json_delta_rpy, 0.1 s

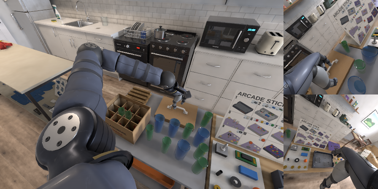R 451 -217 1270, 0 0 -100, 100 0 0, 96, tips 15 -12 123, 21 106 124, 4 106 125, -13 107 122, -28 104 102. L 529 317 988, 0 -6 -100, -100 0 0, 28, tips 15 -17 124, 15 -76 125, 7 -43 74, -10 -40 66, -21 -39 59. Base. Head 54 42. Camera 99 68 1473, 43 60 -67, 81 -58 0

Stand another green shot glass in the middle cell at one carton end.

{"left": {"position": {"x": 19.0, "y": -14.2, "z": 0.1}, "rotation": {"roll": 0.5, "pitch": 0.1, "yaw": -0.7}}}
